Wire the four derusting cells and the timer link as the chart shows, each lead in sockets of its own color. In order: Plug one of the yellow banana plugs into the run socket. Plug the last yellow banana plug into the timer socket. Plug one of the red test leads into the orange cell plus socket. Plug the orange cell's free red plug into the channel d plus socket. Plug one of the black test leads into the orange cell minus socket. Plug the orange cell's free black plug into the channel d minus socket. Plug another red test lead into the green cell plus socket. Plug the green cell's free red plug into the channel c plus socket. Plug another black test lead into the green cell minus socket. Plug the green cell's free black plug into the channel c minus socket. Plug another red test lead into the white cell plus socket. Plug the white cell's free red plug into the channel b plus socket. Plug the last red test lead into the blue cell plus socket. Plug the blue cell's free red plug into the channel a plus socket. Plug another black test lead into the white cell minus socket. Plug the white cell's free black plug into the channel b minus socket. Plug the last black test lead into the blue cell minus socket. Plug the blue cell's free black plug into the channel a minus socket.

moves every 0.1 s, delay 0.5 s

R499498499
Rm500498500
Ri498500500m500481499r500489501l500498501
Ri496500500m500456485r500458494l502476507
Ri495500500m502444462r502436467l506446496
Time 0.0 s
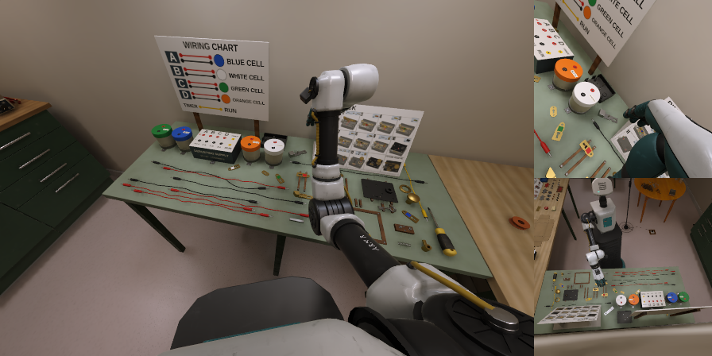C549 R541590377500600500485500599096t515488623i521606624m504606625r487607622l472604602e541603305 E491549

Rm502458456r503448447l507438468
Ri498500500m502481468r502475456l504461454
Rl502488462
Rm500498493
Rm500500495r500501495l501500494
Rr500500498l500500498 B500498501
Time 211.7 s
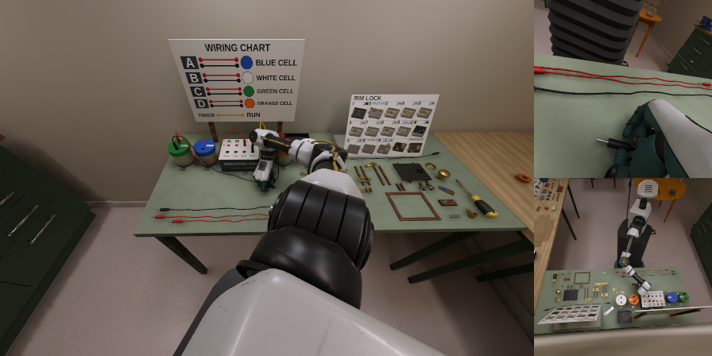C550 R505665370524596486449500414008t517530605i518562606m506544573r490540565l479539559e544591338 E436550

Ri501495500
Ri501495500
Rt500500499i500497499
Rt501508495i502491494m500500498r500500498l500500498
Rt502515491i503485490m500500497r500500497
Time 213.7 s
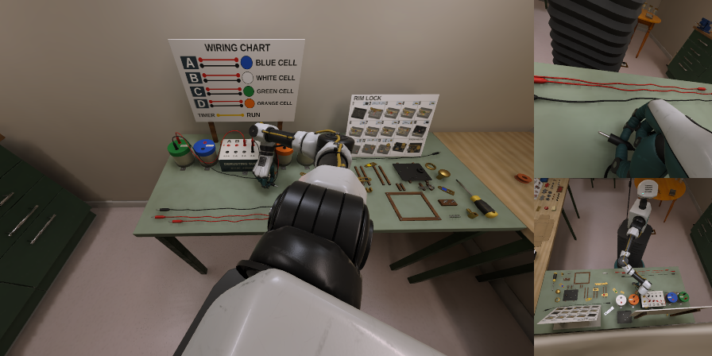C550 R505659370524596486449500414000t518536606i519555608m506544564r490541558l478541552e547584341 E436550

R488486508512501488500
R485483512517503486500
R481479515523507485500
R479475517529510486500
R477471520534514489500
R475468522538517493500
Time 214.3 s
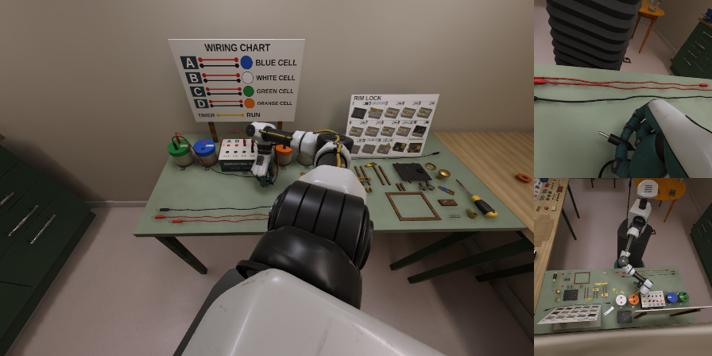C550 R503657372530595491449508414000t518536606i519555609m506545562r490543556l478542551e546584341 E436550

R474467522539519498500
R474466521540520503500
R475466521540520509500
R476466520539519514500
R476466519538517518500
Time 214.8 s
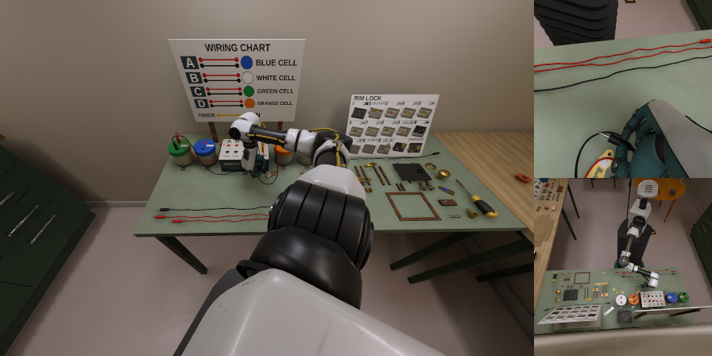C550 R495646381551583524444553436000t518536606i519555609m506545562r490543556l478542551e545583342 E436550

R476467518537515522500
R478470517536513525500
R480474517534511526500
R486484517532508525500
R492494518529505520500
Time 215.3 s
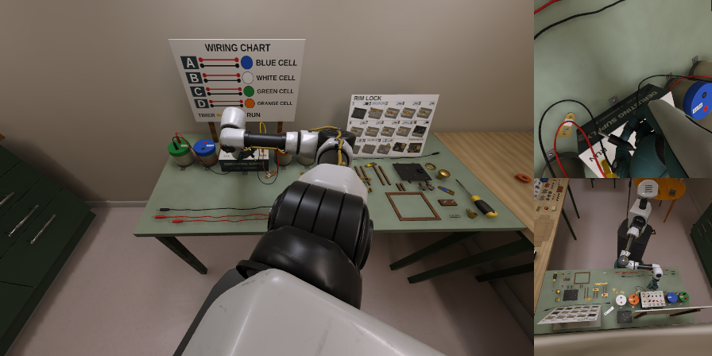C550 R484630393556563553426567499000t518536606i519555609m506545562r490543556l478542551e547581342 E436550

R499502517525501513500
R502507515521498507500
R504509512516496502500
R503509508513496500500
R501504504
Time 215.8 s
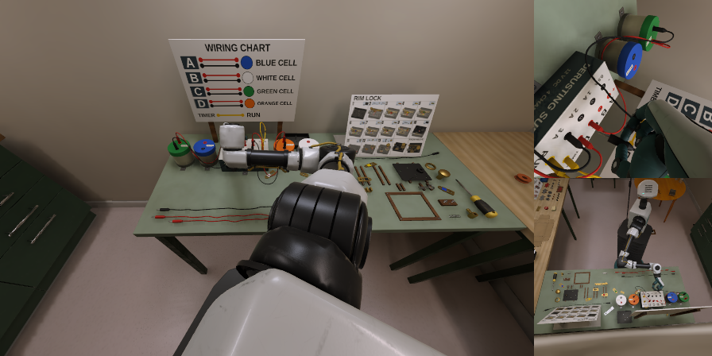C550 R474617403545549575411520541000t518536606i519555609m506545562r490543556l478542551e549590336 E436550

R500501501
hold
hold
hold
hold
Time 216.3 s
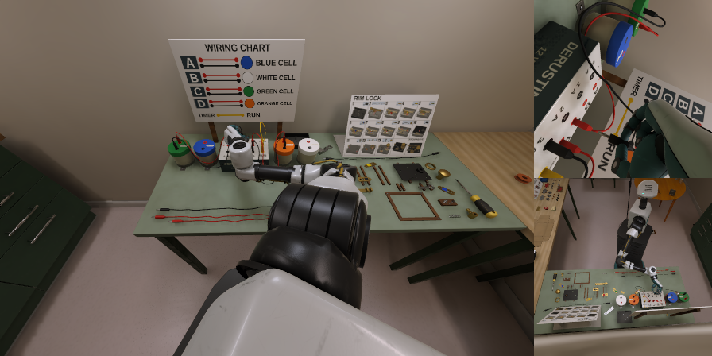C550 R475620409539529587409500540000t518536606i519555609m506545562r490543556l478542551e551600328 E436550

hold
R499499500
hold
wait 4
R499515499501500500500
R499530499502500499500
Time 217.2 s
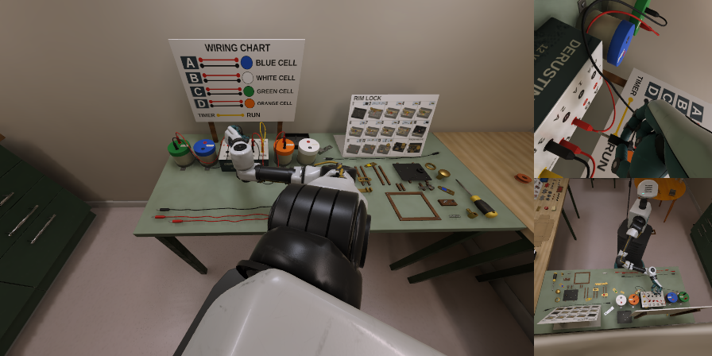C550 R475620410538528588408500540000t518536606i519555609m506545562r490543556l478542551e551600328 E436550

R499534499
R499524499
R500515499
R500510499
R499505499
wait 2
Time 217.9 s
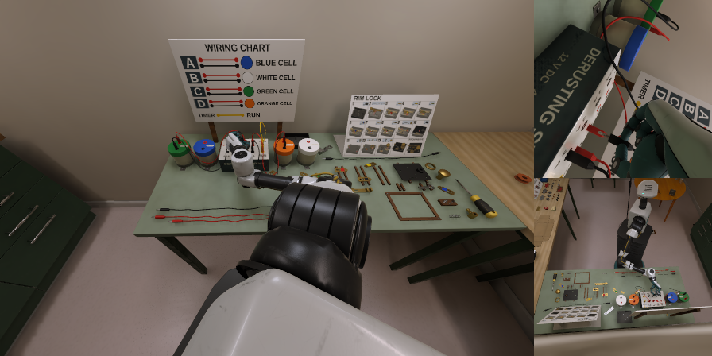C550 R475629410539527588409500540000t518536606i519555609m506545562r490543556l478542551e548609322 E436550

hold
R500501499t501519488i504481486
R500504499t501520488i504480485
R500508499
R500512499t501518489i504482486
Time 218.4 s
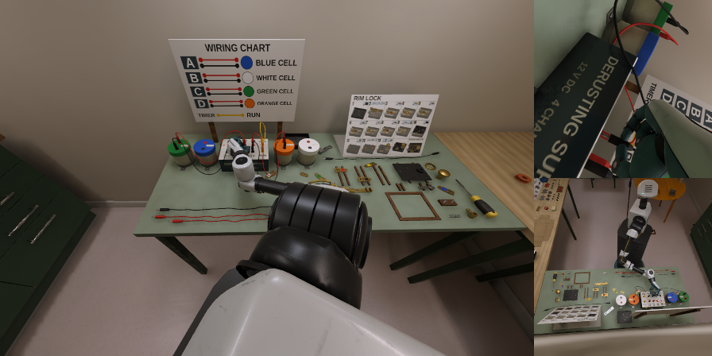C550 R475634410539527588408500540000t518536606i519555609m506545562r490543556l478542551e547612319 E436550

R500515498t502520487i504480484
R501516497
R501515497
R501513497
R500512498
hold
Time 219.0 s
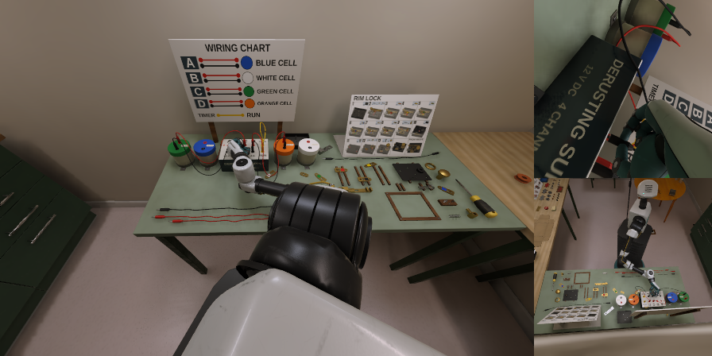C550 R475637410539526588408500540000t517536606i519556609m506545562r490543556l478542551e546613318 E436550

hold
hold
R500506498t506515491i503484489
R499503499t502505498i501494497
R499502499t500499500i500501500
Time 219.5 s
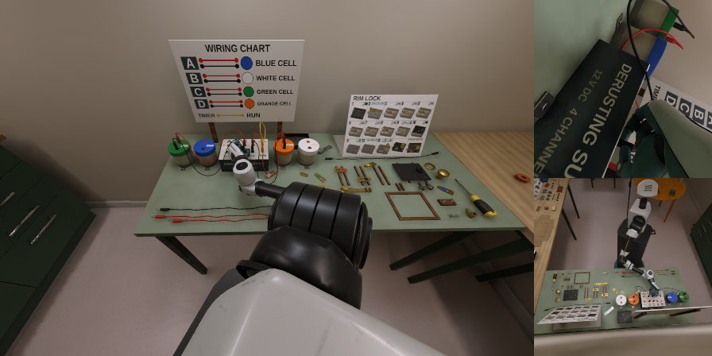C550 R475640410538526589408499540000t513537606i519556609m506545562r490543556l478542551e545615317 E436550

R499500499t500497500i500503500
R500498499t500495500i499506500
R499492499t503494500i499507499m500499505r500498504l501498502
R499476501t504497501i499504499m500498507r500499503l500499503
R499462502t504501500i500501499m500499508r500498507l501498506
